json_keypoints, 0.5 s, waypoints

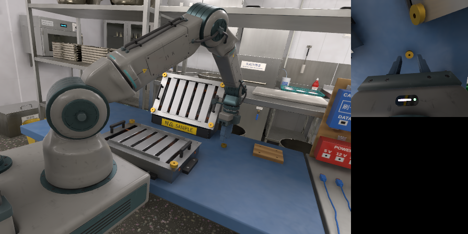R 655 -137 871, 1 0 -100, 99 -10 1, 42. Base. Camera -158 -400 1221, 79 53 -32, 58 -81 11
{"arm": {"points": [653.2, -136.6, 991.2, 623.9, -133.5, 870.8, 685.4, -140.0, 871.6]}, "base": [0.0, 0.0, 0.000]}

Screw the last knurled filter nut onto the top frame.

{"arm": {"points": [653.6, -136.4, 955.9, 623.9, -134.2, 835.6, 685.5, -140.6, 836.2]}}
